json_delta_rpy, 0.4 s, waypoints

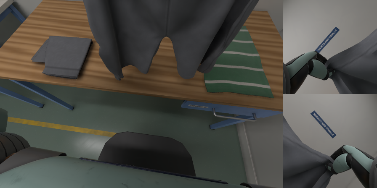R 473 -148 1300, 64 0 -77, 77 0 64, 0, tips 12 38 102, 14 51 105, 4 50 105. L 474 154 1301, 64 0 -77, -77 0 -64, 0, tips 13 -37 102, 15 -50 105, 4 -48 104. Base. Head 8 55. Camera 151 10 1302, 41 8 -91, 14 -99 -2

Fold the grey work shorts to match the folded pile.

{"right": {"position": {"x": -0.3, "y": 0.1, "z": 0.4}, "rotation": {"roll": 0.0, "pitch": -0.1, "yaw": 0.0}, "thumb": {"thumb_x": 4.1, "thumb_y": 22.6, "thumb_z": -12.3}, "index": {"index_x": 3.0, "index_y": -20.2, "index_z": -9.2}, "middle": {"middle_x": 0.5, "middle_y": -10.1, "middle_z": -4.5}}, "left": {"position": {"x": -0.3, "y": 0.2, "z": 0.4}, "rotation": {"roll": 0.0, "pitch": -0.1, "yaw": 0.0}, "thumb": {"thumb_x": 3.3, "thumb_y": -23.1, "thumb_z": -13.1}, "index": {"index_x": 2.4, "index_y": 19.3, "index_z": -9.6}, "middle": {"middle_x": 0.1, "middle_y": 7.8, "middle_z": -4.1}}, "base": {"forward": -0.2, "left": -0.2, "turn_left": 0.0}}
